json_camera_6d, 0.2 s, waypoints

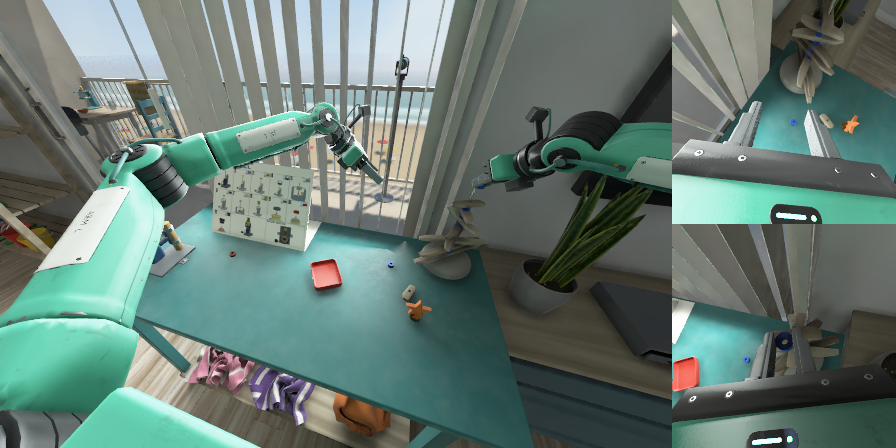R 367 -105 560, -8 11 99, 99 -7 9, 20. L 112 -141 637, 72 51 47, 9 61 -79, 52. Base. Head 17 36. Camera 598, -1 -79 -61
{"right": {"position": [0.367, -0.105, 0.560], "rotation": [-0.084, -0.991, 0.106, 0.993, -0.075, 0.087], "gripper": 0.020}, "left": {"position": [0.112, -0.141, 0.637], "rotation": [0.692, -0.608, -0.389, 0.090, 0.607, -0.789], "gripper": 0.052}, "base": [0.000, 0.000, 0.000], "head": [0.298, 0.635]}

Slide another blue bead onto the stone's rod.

{"right": {"position": [0.379, -0.112, 0.558], "rotation": [-0.078, -0.991, 0.107, 0.995, -0.071, 0.070], "gripper": 0.000}, "left": {"position": [0.112, -0.141, 0.637], "rotation": [0.691, -0.609, -0.389, 0.089, 0.606, -0.790], "gripper": 0.052}, "base": [0.000, 0.000, 0.000], "head": [0.298, 0.635]}
